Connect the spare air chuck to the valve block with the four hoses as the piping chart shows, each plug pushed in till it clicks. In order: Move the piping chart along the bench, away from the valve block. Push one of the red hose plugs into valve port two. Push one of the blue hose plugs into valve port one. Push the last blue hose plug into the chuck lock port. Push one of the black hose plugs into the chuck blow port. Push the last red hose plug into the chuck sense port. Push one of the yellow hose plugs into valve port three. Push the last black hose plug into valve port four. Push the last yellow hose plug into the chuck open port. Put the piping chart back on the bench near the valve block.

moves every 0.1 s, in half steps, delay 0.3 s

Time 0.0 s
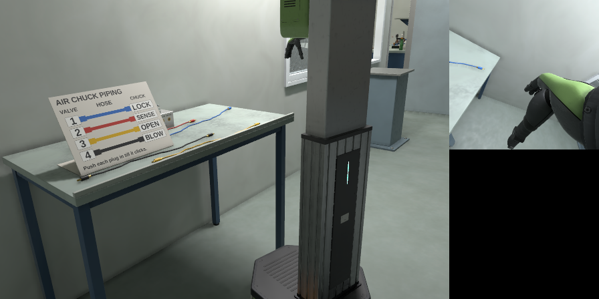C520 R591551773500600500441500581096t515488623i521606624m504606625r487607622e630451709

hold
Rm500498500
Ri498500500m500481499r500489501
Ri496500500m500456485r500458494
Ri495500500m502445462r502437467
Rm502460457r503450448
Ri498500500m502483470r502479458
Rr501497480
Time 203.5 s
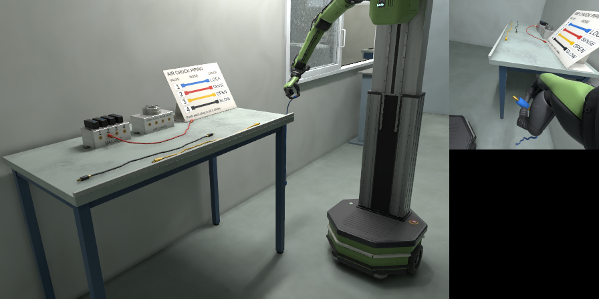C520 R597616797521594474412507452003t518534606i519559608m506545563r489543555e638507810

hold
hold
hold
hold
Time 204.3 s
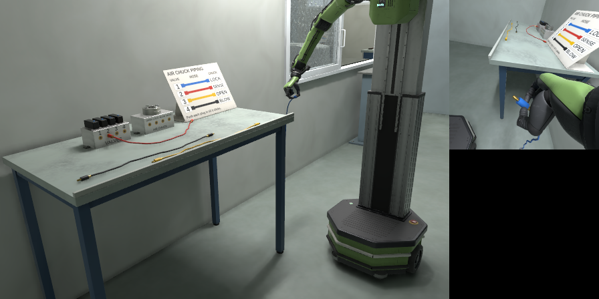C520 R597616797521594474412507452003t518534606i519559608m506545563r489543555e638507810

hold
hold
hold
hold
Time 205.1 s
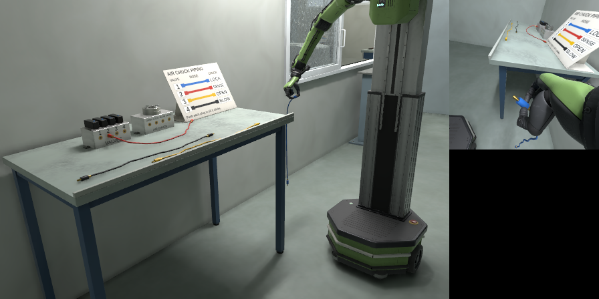C520 R597616797521594474412507452003t518534606i519559608m506545563r489543555e638507810

hold
hold
hold
hold
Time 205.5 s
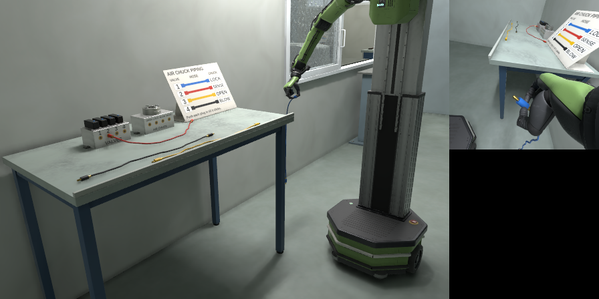C520 R597616797521594474412507452003t518534606i519559608m506545563r489543555e638507810

hold
hold
hold
hold
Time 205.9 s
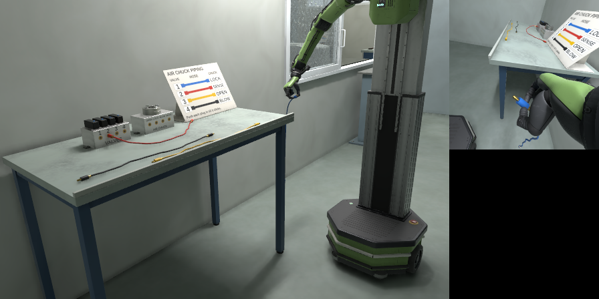C520 R597616797521594474412507452003t518534606i519559608m506545563r489543555e638507810

hold
hold
hold
hold
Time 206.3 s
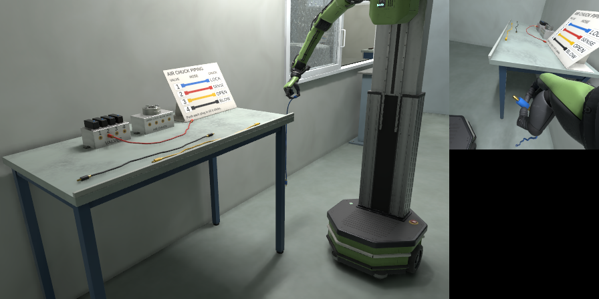C520 R597616797521594474412507452003t518534606i519559608m506545563r489543555e638507810

hold
hold
hold
hold
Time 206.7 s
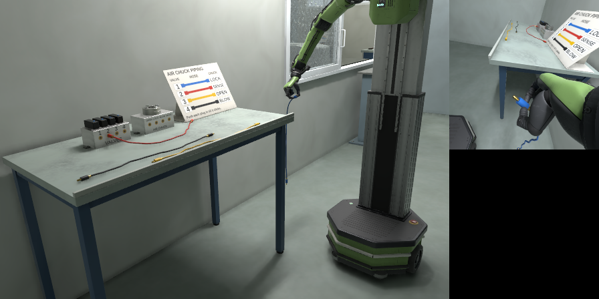C520 R597616797521594474412507452003t518534606i519559608m506545563r489543555e638507810

hold
hold
R482500488502504499500
R460500473504510498500
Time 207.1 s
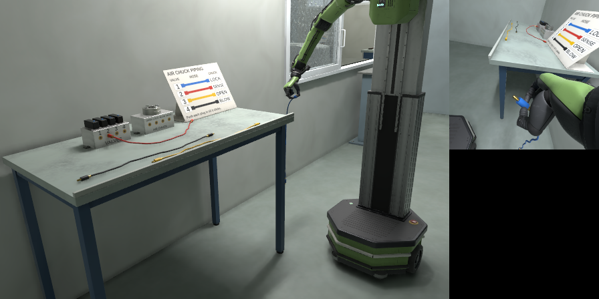C520 R597616797521594474412507452003t518534606i519559608m506545563r489543555e638507810

R439498458504516500500
R430496452504520500500t501506498
R424492449504524500500
R424488448505524502500
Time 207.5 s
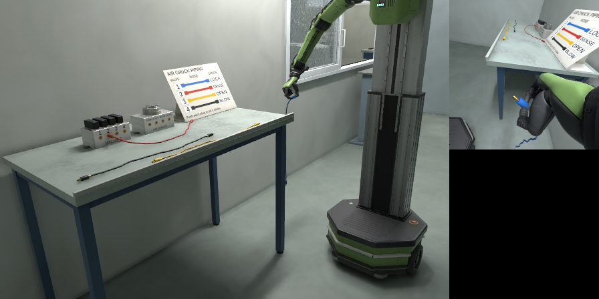C520 R593616794521594474411508455003t518534606i519559608m506545563r489543555e637507810

R425484447505524502500t502507497i501493497
R429480445504526505500t501506497i500494497
R431476444502528506500
R433472444500528506500t501507497i501494497
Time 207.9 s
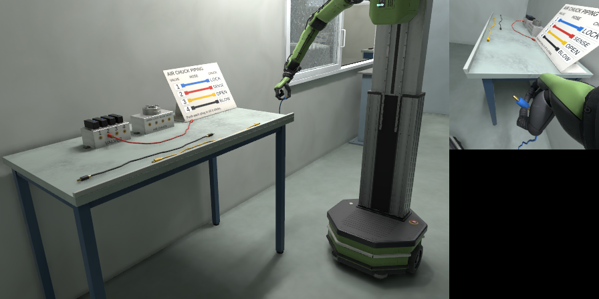C520 R578615784517595474405509470003t518534606i519559608m506545563r489543555e630506808

R437468444500530506500t501508496i502493496
R444466443499532507500t501509496i502492496
R449464446497532508500t501511495i502490495
R454462448495530509500t501512494i501489494
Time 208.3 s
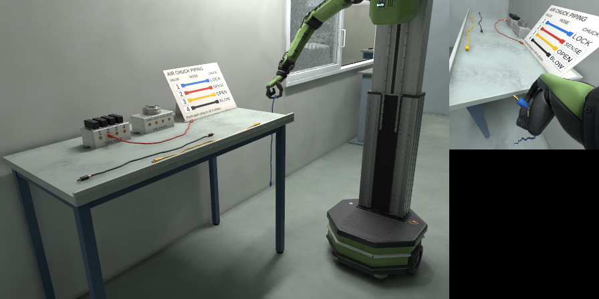C520 R563610773509596474401507489003t519534606i518559608m506545563r489543555e623504806

R460460452495530509500t501513494i501488493
R465460454493530509500
R471460458493530509500
R475458461493530509500
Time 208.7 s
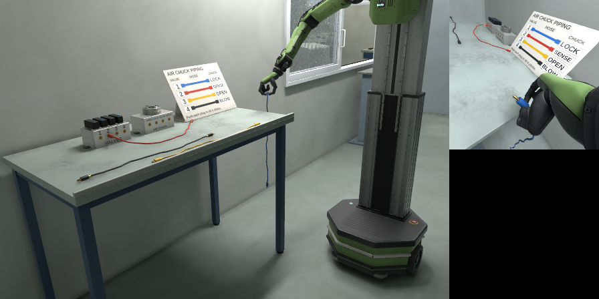C520 R552603762498596471401502511002t518535606i518558608m506545563r489543555e618503803

R478456464491530510500
R481454465489530511500
R483452466489530511500
R485452469491528510500
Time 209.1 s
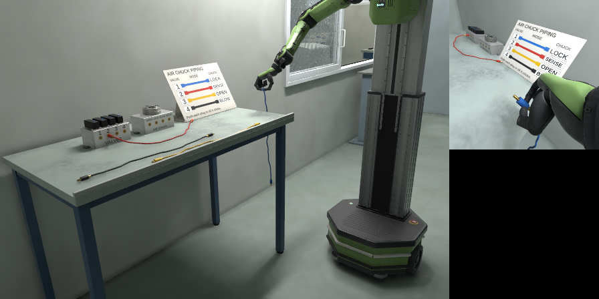C520 R545594753486594468405497532002t518535606i518559607m506545563r489543555e615503801

R491462478492522508500
R494472485494514507500
R497484493497508503500
hold
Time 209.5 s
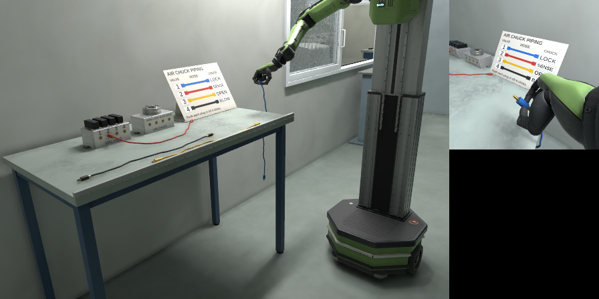C520 R541584746472590466415493552002t518535606i518559607m506545563r489543555e613503800

hold
hold
hold
hold
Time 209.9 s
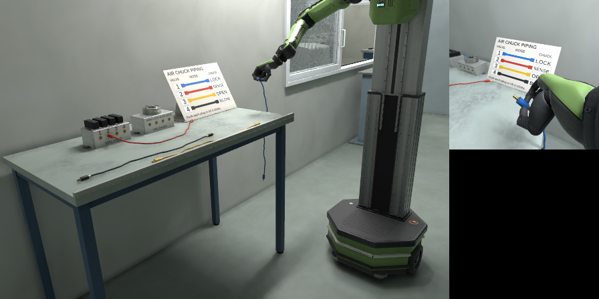C520 R540580744467588466419492558002t518535606i518559607m506545563r489543555e612503799

R501500497
hold
hold
R502500499
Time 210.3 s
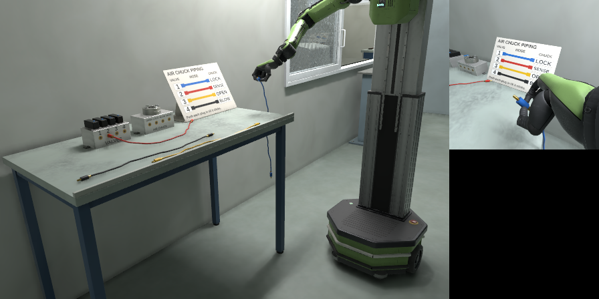C520 R540580744467588466419492558002t518535606i518559607m506545563r489543555e612503799

hold
hold
hold
hold
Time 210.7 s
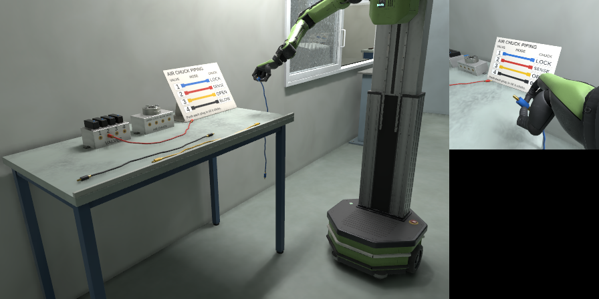C520 R540581744467588466419492558002t518535606i518559607m506545563r489543555e613504799

hold
hold
B502500500
B506500500
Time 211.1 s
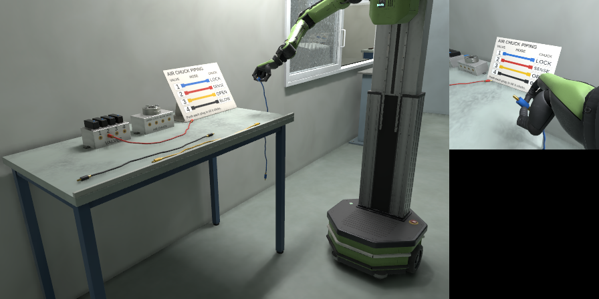C520 R540581744467588466419492558002t518535606i518559607m506545563r489543555e613504799

B512500501
B519500501
B526500501
Rt501508496i502492496 B532500501
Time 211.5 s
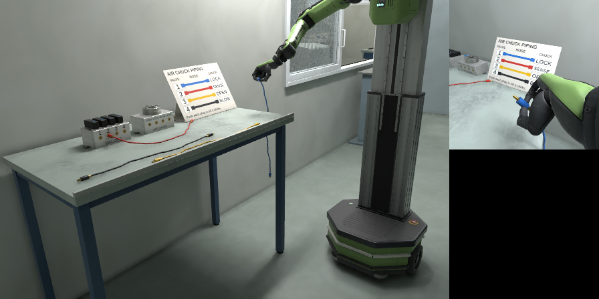C520 R540580744467588466419492558002t518535606i518559607m506545563r489543555e612504798

Rt500505498i501495498 B537500501
B543500501
Ri500494497 B548500501
B553500502
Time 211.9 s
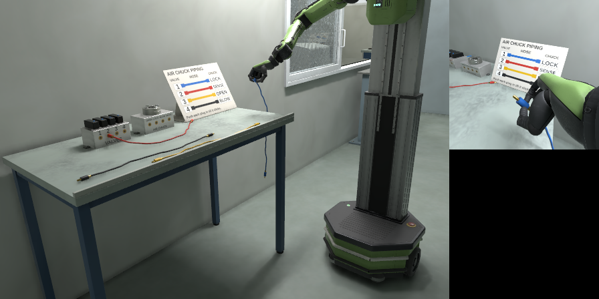C520 R533580736467588466419492558002t518535606i519559608m506545563r489543555e605504791

B558500502
B563500502
B566500502
B569500502
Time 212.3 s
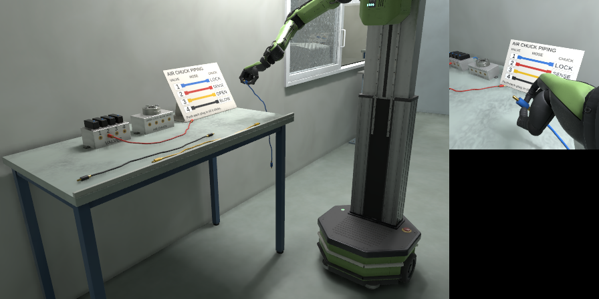C520 R520580722467588466419492558003t518534607i518559608m506545563r489543555e592504777

B572500502
B574500501
B576500501
B577500502
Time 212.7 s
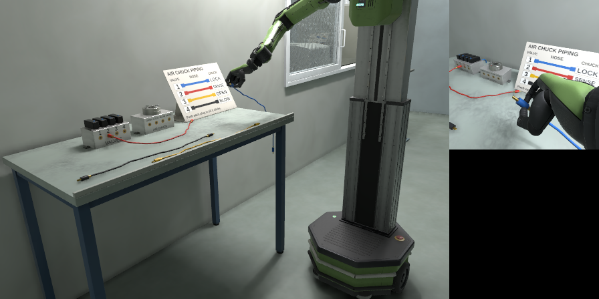C520 R502581701467588465418492557003t518534607i518559608m506545563r489543555e573504756

B578500502
B578500502
B578500502
B577500502
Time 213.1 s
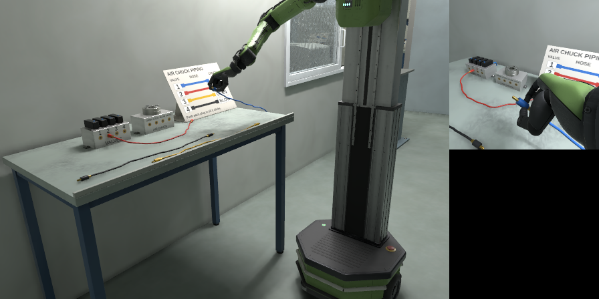C520 R483581681467588465418492557003t518534607i518559608m506545563r489543555e552504733

B575500502
Rt501506497 B573500502
B570500502
Ri501494497 B568500501
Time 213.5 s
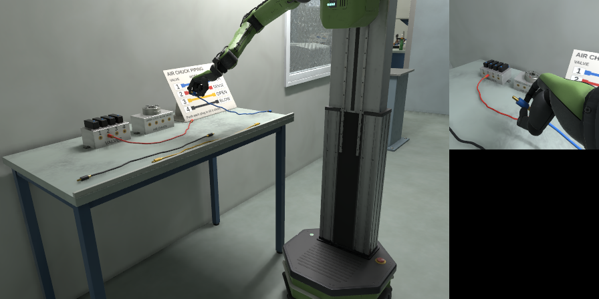C520 R462581656468588465418492557003t518534607i518559608m506545563r489543555e531504709

B564500501
B560500501
B555500502
B551500501
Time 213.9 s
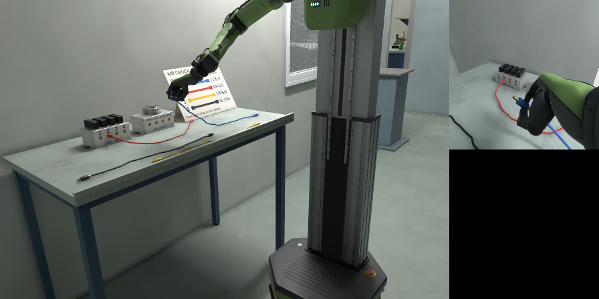C520 R439581630468588465418492556003t518534606i518558608m506545563r489543555e511504687

B545500501
B540500501
B534500501
B528500501
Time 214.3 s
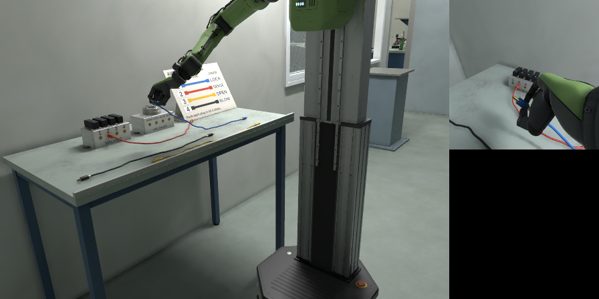C520 R424581612468588465417492556003t518534606i518558608m506545563r489543555e495504669

B522500500
B516500500
B509500500
hold
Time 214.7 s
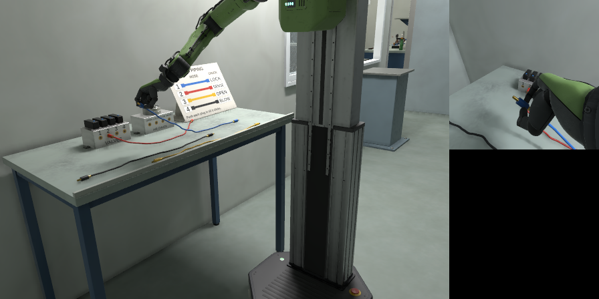C520 R415581602468588465417492556003t518534606i518558608m506545563r489543555e485504658

hold
hold
hold
hold
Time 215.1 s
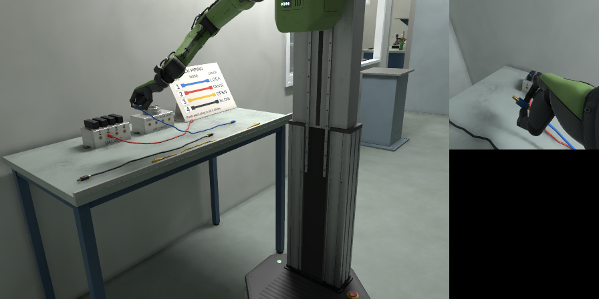C520 R411581597468588465417492555003t518534606i518558608m506545563r489543555e482504654

hold
hold
R487510511503502501500
R474526521504504500500
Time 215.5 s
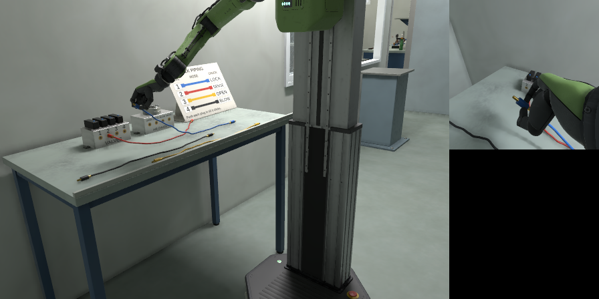C520 R411581597468588465417492556003t518534606i518558608m506545563r489543555e482504654

R463546527506506500500
R461560528507506497500t501507497
R467572521508504493500t501509496i502492496
R478578509507502491500t501510495i502491495
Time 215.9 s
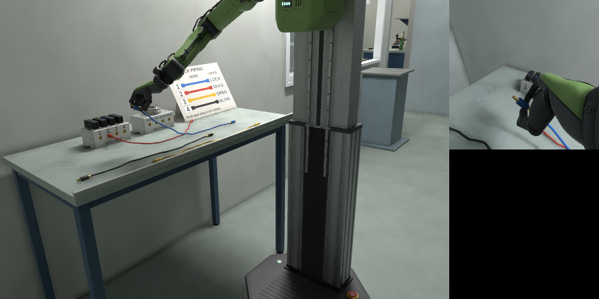C520 R409583600468588467418491557003t518534606i518558608m506545563r489543555e484508654

R489580494505500490500t501511495i502490495
R499580481504498488500t501513494i501489494
R507576469504496488500t501514493i502488493
R513572463503494486500
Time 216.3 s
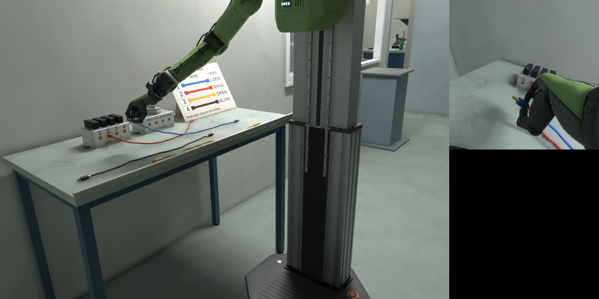C520 R403598604471591472419492558003t518534606i519558608m506545563r489543555e489524645

R515560462502494489500
R515548466501494491500i500487493
R509538479500498494500
R503532492499500496500t502509496i499491495
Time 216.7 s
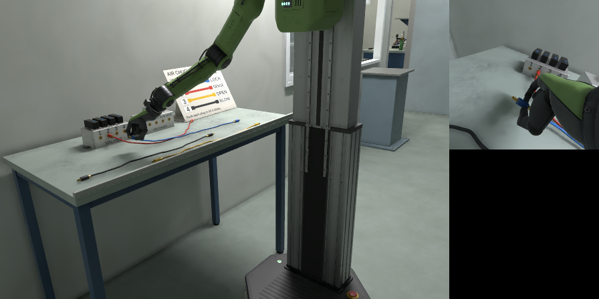C520 R404612599479594473418497556002t518535606i520558608m506545563r489543555e492537631

R500524500t502505498i500494497
R500518500499500498500t502504498i501495498
R501510502t500502499i500498499
Rt499500500i500501500
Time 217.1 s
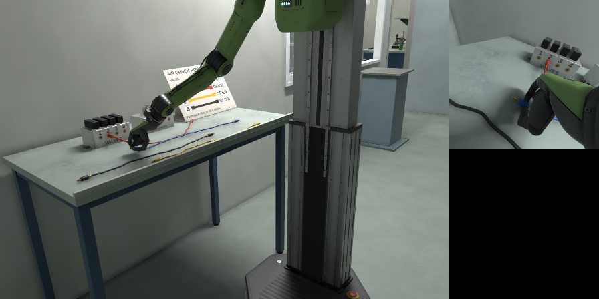C520 R406622594485595473416502554002t517535606i519559608m506545563r489543555e492541623

Rt499499500i500502500
Rt499497501i500503500
Rt500496501i500503500
Rt500493501i499507500m500499505r500498504
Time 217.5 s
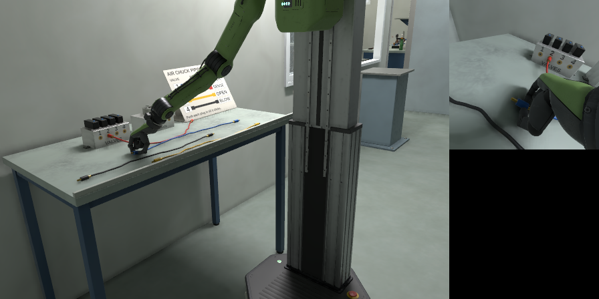C520 R406626594486595473416503554004t517533607i518560608m506545563r489543555e492542621

Rt500495500m500498507r501497506
Rt500498499m500498507r501497507
Ri500501500m500500506r500499506
Rm500500504r500500505
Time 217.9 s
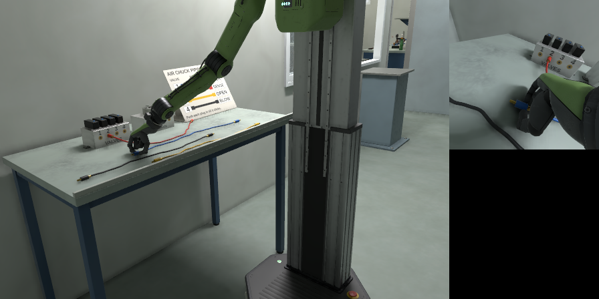C520 R406626594486595473416503554011t517529608i518564608m506545564r489543556e492542621

Rm500500503
hold
Rt501500500
hold
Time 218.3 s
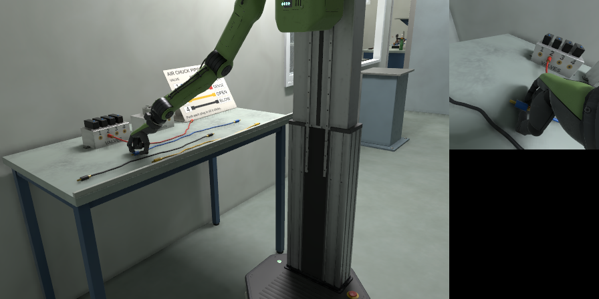C520 R406626594486595473416503554014t517526607i517568608m506543572r490540565e492542621

hold
R501504497500496500500
R503506497498494501500t500504500i500495500
R503506497t500505500
R502504499500498500500i501495500
Ri501495500
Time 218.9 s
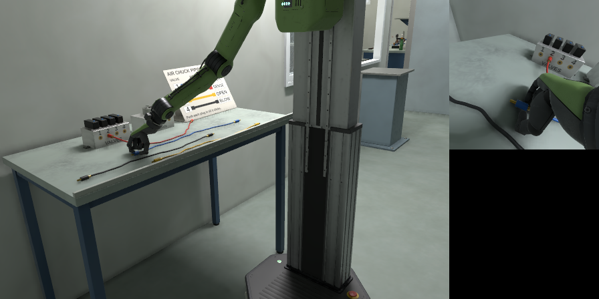C520 R406626594486595473415503553014t517526607i517568608m506543574r490540566e492542621

Ri501495500
R502502499t500502499i500495500
Rt500503499i500495500
Rt500501499i500499499
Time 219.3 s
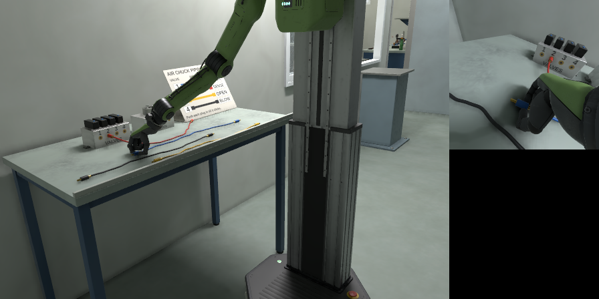C520 R406626593486595472414503552006t517531607i518562608m506543574r490540566e492542621

Rt501504497i501496497m500500498r500500498
Rt501508495i501492495m500500497r500500497
Rt501507497i501493497m500500497r500500497
R502494499t500502499i501496499m500500497r500500497
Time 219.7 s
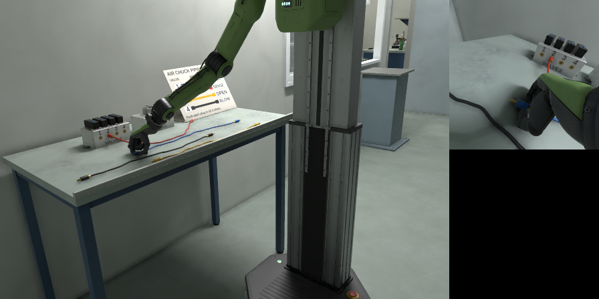C520 R406626593486595472414503552004t517532607i518559608m506543574r490540566e492542621

R502484499501500502500t500501499i501497499m500500497r500500497
R499472498501498504500t500501499m500500497r500500497
R500464500501498504500i500497498m500500497r500500497
R500456500500500504500m500500497r500501497
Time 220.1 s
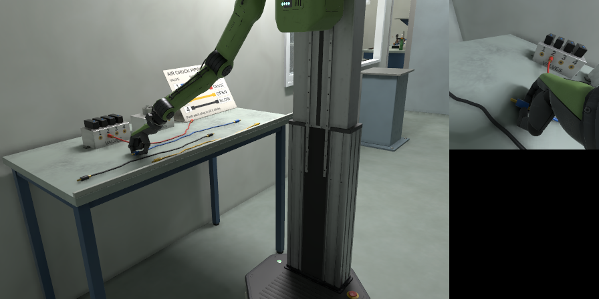C520 R407626593487595472414503552003t518533606i519559607m506543570r490540562e492542621

R502454499500500504500
R501468497501498504500m500501497r500501498
hold
R500500500500500500500
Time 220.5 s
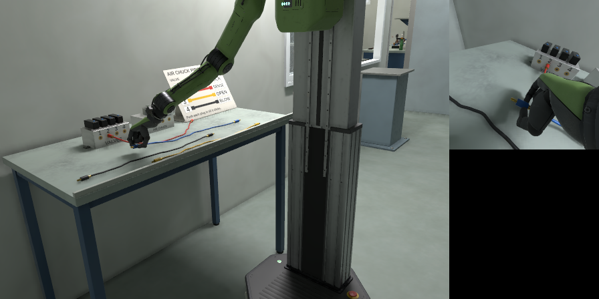C520 R406618594484595473414500551003t518533606i518559607m506543566r490541558e493540627

Rm500501499r500502499
hold
hold
hold
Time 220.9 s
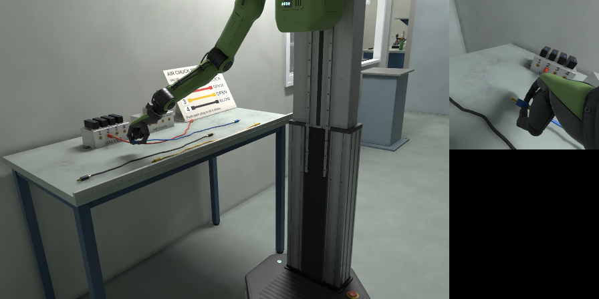C520 R407615593483595473414499551003t518533606i518559607m506544563r490541557e493538630

B500500490
B500500473
R501500502 B500500454
R502500506 B500500441
B500500435
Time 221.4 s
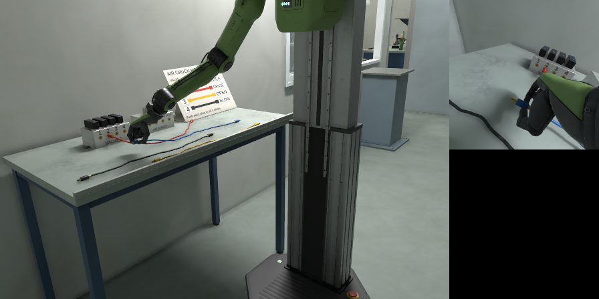C520 R407615596482595473415499552004t518533606i518559607m506545563r490543556e493538630

B500500437
B500500446
B500500461
B500500480
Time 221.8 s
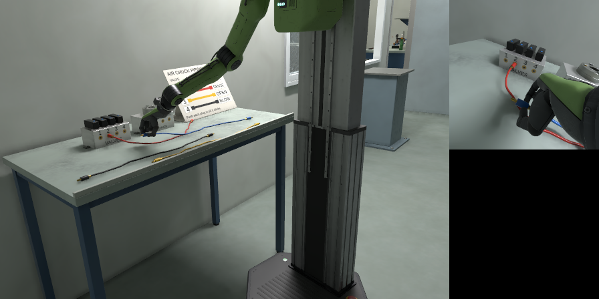C520 R412615624478595477424499565004t518533606i518559607m506545563r490543556e502538642

R498498497
R496498495
hold
hold
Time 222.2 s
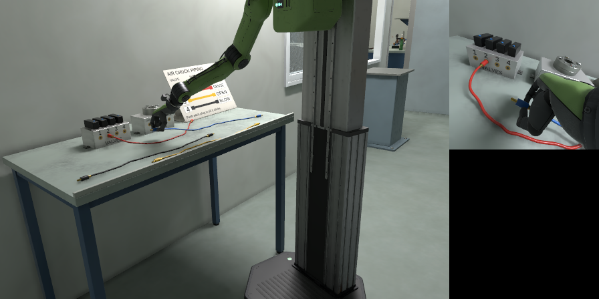C520 R418615640476595479431499572004t518533606i518559607m506545563r490543556e511538651

hold
hold
hold
hold
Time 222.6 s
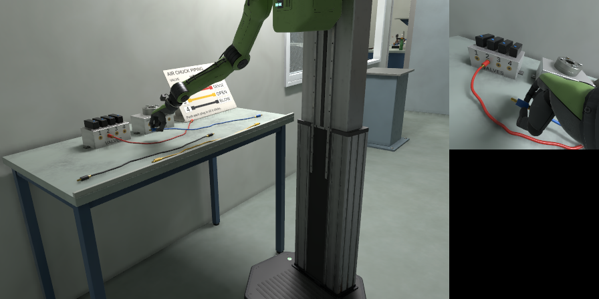C520 R417615639476595479431499572004t518533606i518559607m506545563r490543556e510538650

hold
Rt499501499i501496498
hold
R502498499
R507490490499506498500
R517480480498514497500
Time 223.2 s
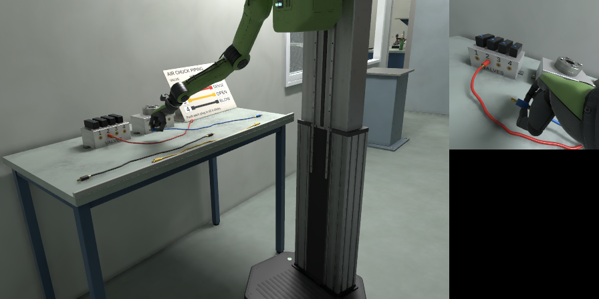C520 R417615638476595479431499572004t518533606i518559607m506545563r490543556e510538650

R528468464495522494500
R536462455495528494500
R540458450494532492500t500502499i501495498
R540458450494532492500t500504498i501494497
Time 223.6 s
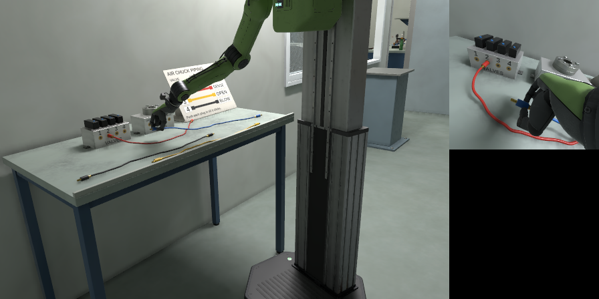C520 R418613637476595479434500575004t517533606i519559607m506545563r490543556e511538651

R533464455495528494500t500505498i501493497
R527472462494524495500t500506497i501492496
R516482478t501507497
R507492490499506498500t501506497
